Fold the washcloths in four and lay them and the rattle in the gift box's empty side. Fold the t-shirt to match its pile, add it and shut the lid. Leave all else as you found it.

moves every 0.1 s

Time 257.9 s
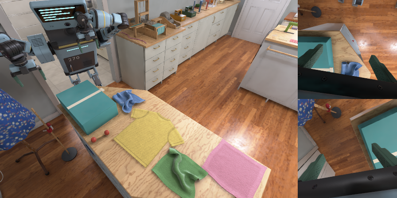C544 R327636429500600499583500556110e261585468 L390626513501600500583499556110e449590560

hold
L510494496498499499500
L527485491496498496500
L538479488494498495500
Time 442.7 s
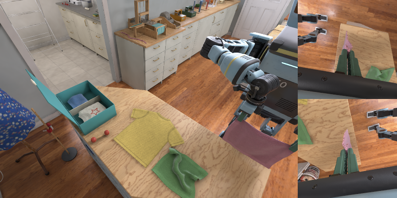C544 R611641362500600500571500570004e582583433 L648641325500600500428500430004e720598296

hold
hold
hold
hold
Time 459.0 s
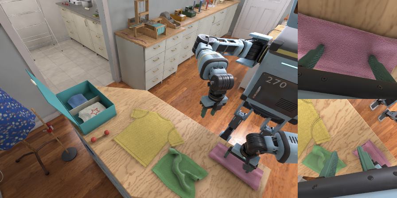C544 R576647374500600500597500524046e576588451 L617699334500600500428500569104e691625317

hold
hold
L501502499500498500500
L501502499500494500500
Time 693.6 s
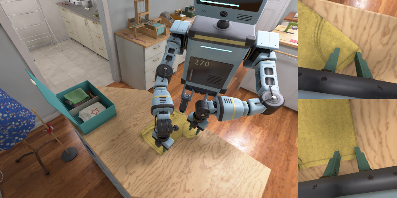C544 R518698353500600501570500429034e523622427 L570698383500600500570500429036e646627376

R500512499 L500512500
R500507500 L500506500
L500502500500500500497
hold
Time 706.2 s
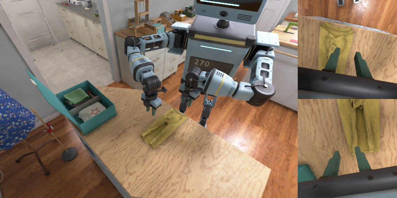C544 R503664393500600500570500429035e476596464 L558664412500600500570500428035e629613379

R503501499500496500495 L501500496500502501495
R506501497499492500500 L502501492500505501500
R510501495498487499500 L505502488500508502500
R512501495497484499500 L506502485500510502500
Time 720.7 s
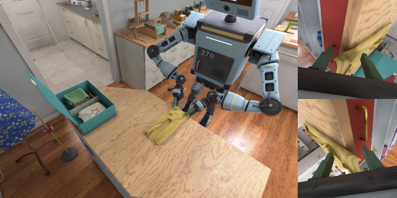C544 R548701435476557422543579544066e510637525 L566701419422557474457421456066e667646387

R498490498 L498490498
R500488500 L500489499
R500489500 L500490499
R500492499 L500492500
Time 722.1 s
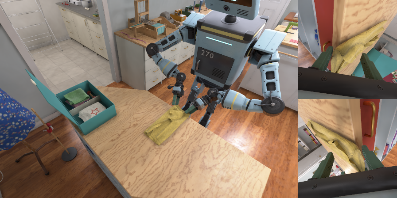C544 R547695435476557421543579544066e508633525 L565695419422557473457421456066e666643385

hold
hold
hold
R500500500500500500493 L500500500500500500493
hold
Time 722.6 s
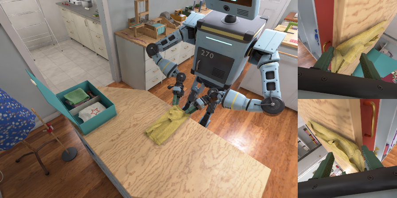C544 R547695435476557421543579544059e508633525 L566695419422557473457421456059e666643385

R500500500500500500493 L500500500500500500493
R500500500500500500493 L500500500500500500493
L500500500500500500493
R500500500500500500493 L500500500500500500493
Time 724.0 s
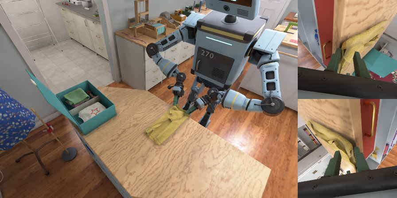C544 R547695435476557421543579544031e508633525 L566695419422557474457421456030e666643385

L500500499
hold
hold
R499500499 L499500499
R498500498 L498500498
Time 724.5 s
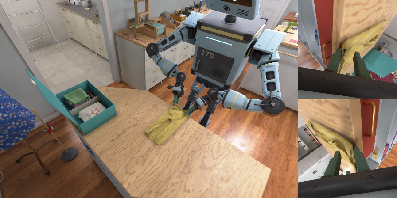C544 R547695435476557422543579544031e508633525 L565695419422557473457421456030e666643385

R497500496 L497500497
R496500496 L496500496
R496500496 L497500496
L498500497
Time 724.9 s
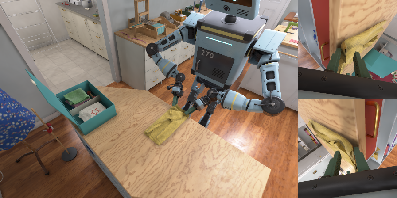C544 R546695433476557421543579544031e508633525 L564695417422557474457421456030e666642385

R499500499
hold
hold
hold
R500501500500500500494 L500500500500500500494
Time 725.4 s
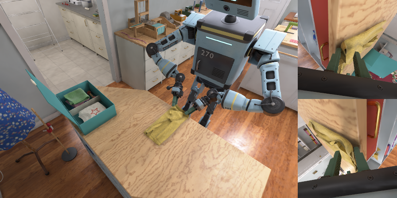C544 R545695433476557421543579544031e508633525 L564695417422557474457421456030e665642385

hold
R501500500500500500494 L500500500500500500494
R501500500500500500494 L500500500500500500494
R500500500
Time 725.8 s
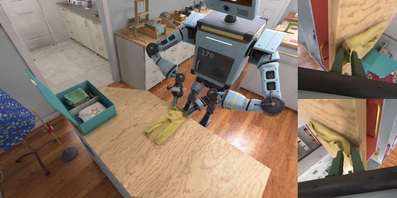C544 R545695433476557421543579544019e508633525 L564695417422557474457421456018e665642385

R499500500500500500494 L500500500500500500494
hold
R500500500500500500496 L500500500500500500496
hold
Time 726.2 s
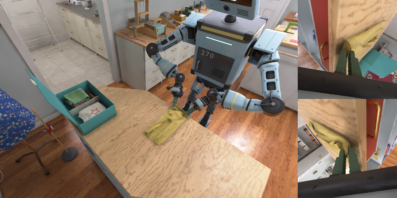C544 R545695433476557421543579544009e508633525 L564695417422557474457421456006e665642385

R500500500500500500497 L500500500500500500497
hold
R500500500500500500497
hold
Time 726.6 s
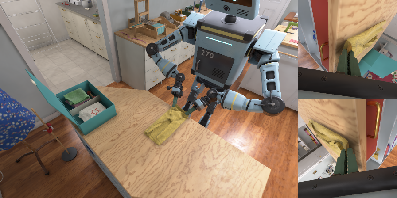C544 R545695433476557421543579544003e508633525 L564695417422557474457421456003e665642385

hold
R500500500500500500504 L500500500500500500504
hold
hold
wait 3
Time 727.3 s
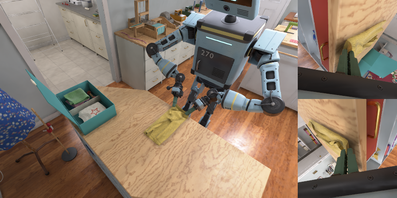C544 R545695433476557421543579544004e508633525 L564695417422557473457421456003e665642385

R502498502501500499500 L501498502502500499500
R503496504503500498500 L503495503503500498500
R504493505505500496500 L504493504504500496500
R505491505505500495500 L505491506505500495500
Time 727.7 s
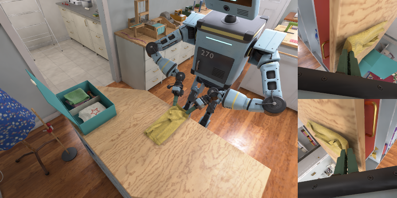C544 R547693434478561424546575547004e507630525 L565693418424561476454424453003e665640384

R506490506505500495500e495485497 L506490507506499495500
R506491507506500494500 L506490507506500494500
R506491506507500494500 L505492506507500494500
R506491505508500494500 L505492505507500494500
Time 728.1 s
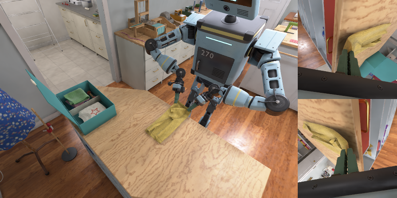C544 R549689437484569429552567553004e505624524 L568689421430569482448433446003e665636382

R505492505508499493500 L505492506507500493500
R505492505507499493500 L505491506508500493500e495484494
R505492506507500493500 L504492505508500493500
R505492506507500493500 L505492505507500493500
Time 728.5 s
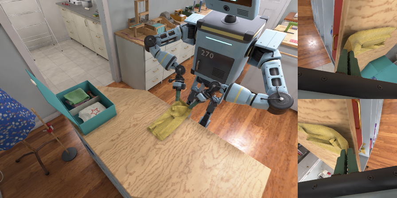C544 R552685439492578437558555560004e504618524 L570685423438578490442445440003e663630379

R504493504506500495500 L504493505506500495500
R503495503504500497500 L502495503504500497500
R502498501502500498500 L501498501502500498500
hold
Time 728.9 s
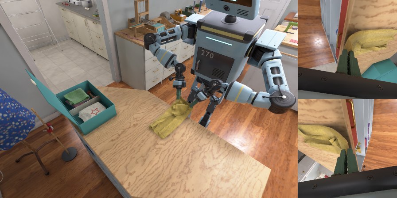C544 R553683441496582442561547563004e503614523 L571683425443582495439453437003e662627379

L500500500
hold
R499500500501500499500
R498499499502500498500 L499500498502500498500
R496498497504500497500 L496499496504500496500
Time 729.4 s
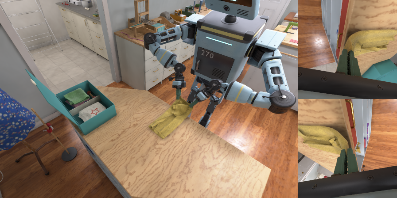C544 R553683440498582443562545564004e503613523 L571683424444582496438454436003e662627378

R494497494506500495500 L494497494506500495500
R493497492508500493500 L493496492507500493500
R492496491508500493500 L492495491508500492500
R491496491508500493500 L491495491509500493500
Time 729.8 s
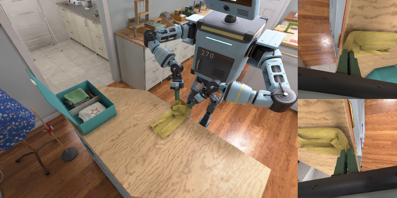C544 R550681437506588452566533568004e503607521 L568681421452588504434467432003e659622377

R491497491507500493500 L491497491508500493500
R491499490507500493500e502490492 L491498490507500494500
R490501490506500494500 L490500490506500495500
R490501489506500495500 L490502489505499495500
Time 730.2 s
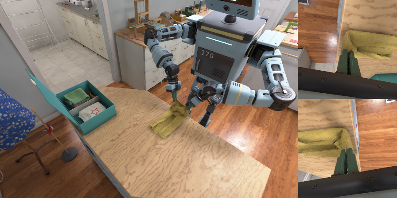C544 R545681433515591461568519571004e504603518 L564681417461591514431481430003e656620378

R490502489506500495500 L490502489505500495500
R489503489505500495500 L490502488505500495500
R489503489505500495500 L490502488506500495500
R489502489505501495500 L490502488506500495500
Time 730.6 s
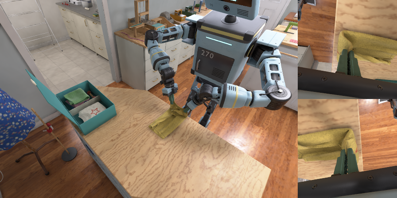C544 R541682428522592469569507572004e505605514 L559681412468592521430493428003e651620379

R490503488505500496500 L489503489504500496500
R490504488504500497500 L489504488503500497500
R489504489503500498500 L490505488503500497500
R489504489502500498500 L490504488502499497500e487499505
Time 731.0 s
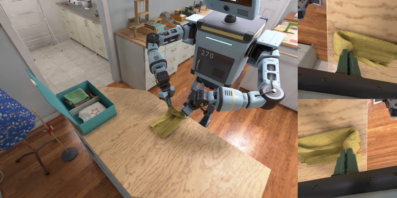C544 R536683423527593475569499572004e508609509 L554683407474593527430501428003e645621381

R489504488502500497500 L489504489502499498500e486499505
R490503489503500497500 L489503489502500498500
R492504491 L492504491502500498500
R493501493501501499500 L494502493502500498500
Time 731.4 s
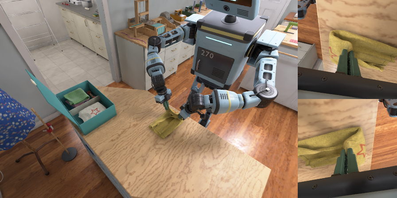C544 R532685419531592478569494572004e511612504 L550685403476593530431505428003e639621383

R497501497
R499501500501500500500
hold
R500500500 L500500499
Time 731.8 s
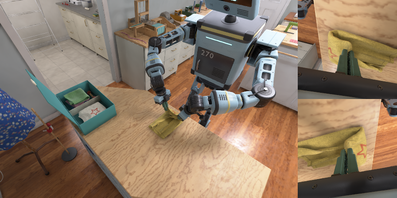C544 R530685418531592479570493572004e511613503 L549685402478593531431507428003e638621384

hold
hold
hold
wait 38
B502500500
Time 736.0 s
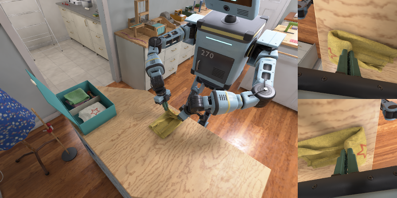C544 R530685417531593479570493571004e511613503 L549685401478593531431507428003e638622384

B511500500
B525500500
B540500500
B549500500
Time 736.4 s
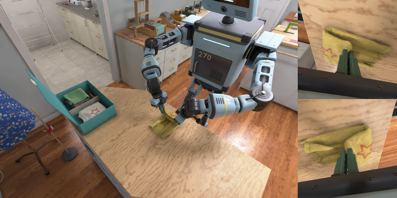C544 R522685409531593478570493571004e504613496 L540685393477593530431507428003e631621377

B550500500
B544500501
B531500501
B515500500
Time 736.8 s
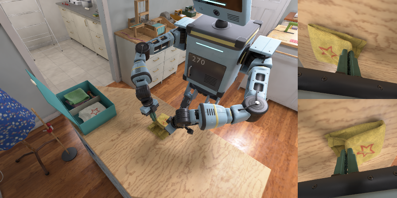C544 R509685395532592479569492572004e491613482 L527685379478592531431508428003e618621363

hold
hold
hold
hold
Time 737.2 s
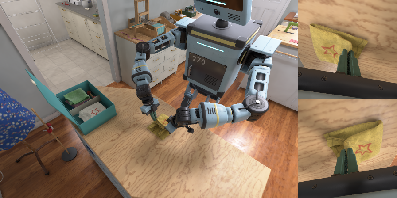C544 R510685396531593478570493572004e491613481 L528685380478593530431507428003e617621363

hold
hold
hold
hold
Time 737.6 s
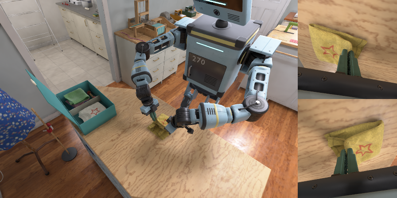C544 R510685396531593479570493572004e490613481 L528685380478593531431507428003e617622363

hold
R498501498 L498501498
R497502496 L497502496
R495504494 L495504494
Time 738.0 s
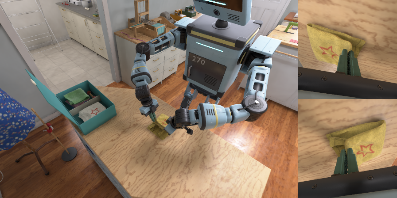C544 R509686395531593479570493572004e491613481 L527686378478593531431507428003e616622363

R494505492 L494505493
R493505492 L493506492
R493505492 L493506491
R494507493 L493507493
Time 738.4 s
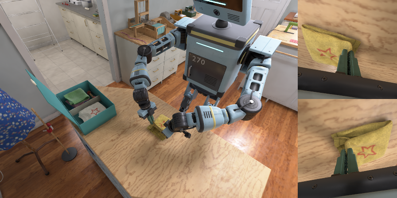C544 R505688391532592479569493572004e494616477 L524688375478592531431507428003e613623365

R494509493 L494508493
R494509493 L494509493
R494509494 L494509494
R495509495 L495509495
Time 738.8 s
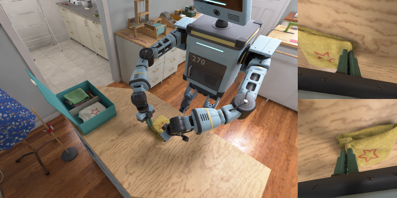C544 R503692388532592479569493572004e497619473 L521692372478592531431507428003e609625369

R496510496 L497510496
R498509497 L498509497
R498507499 L498507499
L499503499
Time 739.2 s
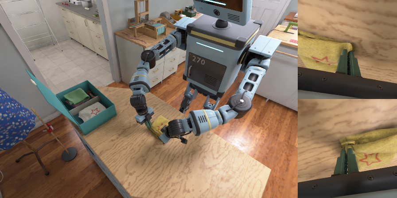C544 R502695388532592479569493572004e500622471 L520695371478592531431507428003e606627371

hold
hold
R500501499
R500501499500500500522 L500500500500500500523
R499500498499500501500 L498500498499500500500
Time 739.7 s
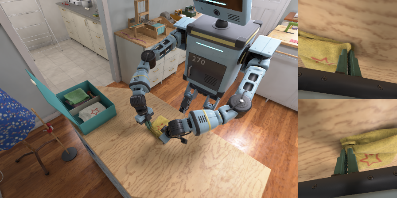C544 R502695387532592479569493572006e500622471 L520695371477592531431507428012e606627371

R496499496 L496499496499500501500
R495498495499500502500 L495498495498500502500
R496498495498500502500 L496498495
L498499497499501501500
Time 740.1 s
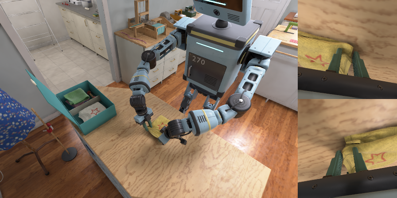C544 R500695386529593477570496572026e501622470 L518695370476593529431504428026e605627372

hold
R499500500 L500500500
hold
hold
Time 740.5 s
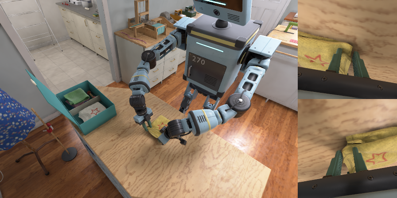C544 R499695385529593476570497572026e501622470 L518695369475593529430503429026e605627372

R499497498498500502500 L498497498498499502500
R497493496496500503500 L496493496496500503500
R497488497496500503500 L497488497496500504500
R499485499497500503500e490485507 L499485500497500503500
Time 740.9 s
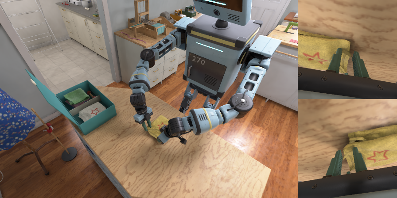C544 R499692384526593472570502572026e498620472 L517692368471593524430497428026e607625369

R501483501497500503500 L502483501497500502500e510488490
R503483503498500502500 L503483503498500502500e510488490
R505485508500500502500 L506485506499500500500
R508488511502500501500 L509488509499500498500
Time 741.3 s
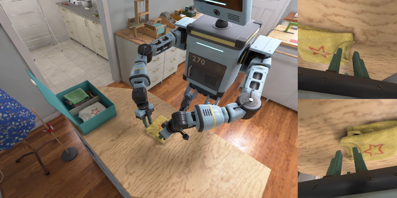C544 R500685386522593470570507572026e494613476 L519685370470593521431494428026e612621365

R508488511502500501500 L510487509499500498500
R508488511502500501500 L511488509499500498500
R508488511502500501500 L510488509499500498500
R508488511503500501500 L510488509499500498500
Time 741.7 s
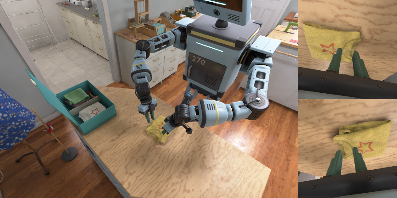C544 R503680390520594472570506572026e490608480 L523680373472594519431494428026e616617362

R508488511503500501500 L511489509499500497500
R508488511502500501500 L511489509
R508488512502500501500 L510488509499500498500
R508489512502500501500 L510488509499500497500
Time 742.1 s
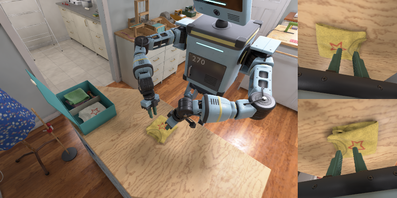C544 R508674396518595476570505572026e488603483 L528674377475595517431495428026e619614360

R508488511502500501500 L510488509499500497500
R508489510503500501500e498486503 L510489509499500498500e505489497
R507490508 L508491507
R505493506501500501500 L506493505500500499500
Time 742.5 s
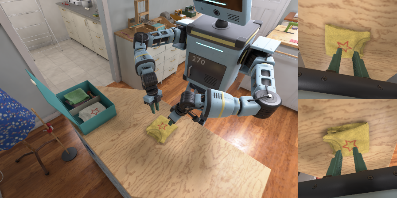C544 R511669400517596479570504572026e487598485 L533669381478596516430496428026e621610358

R502498504 L503497503
hold
hold
hold
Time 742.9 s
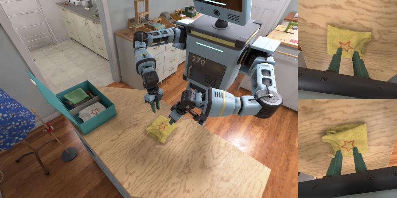C544 R512668401516596479570504572026e487597486 L533668382479596516430497428026e621609358

B499500500
B490500500
B475500500
B461500501
